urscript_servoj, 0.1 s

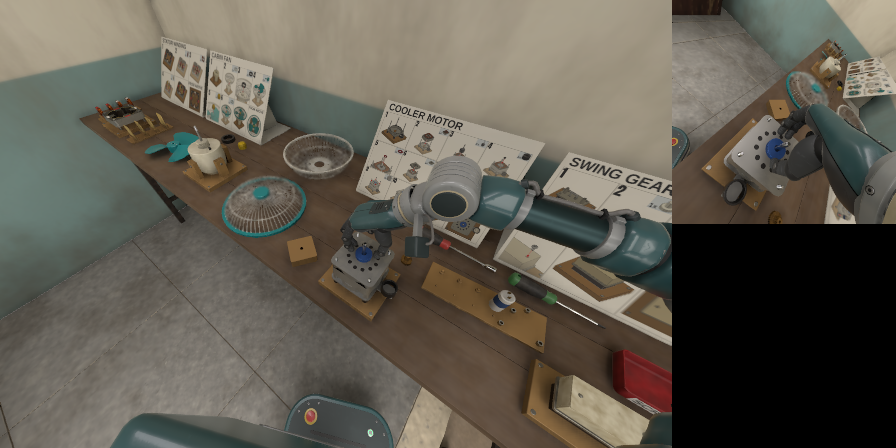R joints 85 47 -84 123 89 -56 0, 416 11 151, -1 1 -100, 25 97 1, 39, tips 15 19 125, 24 74 125, 6 74 125, -10 41 66, -22 39 59. Torso joints 645. Base. Camera 129 13 563, 63 13 -76, 20 -98 0
servoj([1.4892, 0.8120, -1.4733, 2.1443, 1.5457, -0.9821, 0.0085])
rq_move(150)
set_thumb([0.015, 0.019, 0.125])
set_index([0.024, 0.074, 0.125])
set_middle([0.006, 0.074, 0.125])
set_ring([-0.010, 0.041, 0.066])
set_little([-0.022, 0.039, 0.059])
set_torso([0.645])
set_base([0.000, 0.000, 0.0000])

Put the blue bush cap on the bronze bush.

servoj([1.4895, 0.8120, -1.4729, 2.1443, 1.5467, -0.9825, 0.0079])
rq_move(185)
set_thumb([0.015, 0.028, 0.125])
set_index([0.024, 0.065, 0.125])
set_middle([0.006, 0.065, 0.125])
set_little([-0.021, 0.039, 0.059])
set_base([0.000, 0.000, -0.0004])
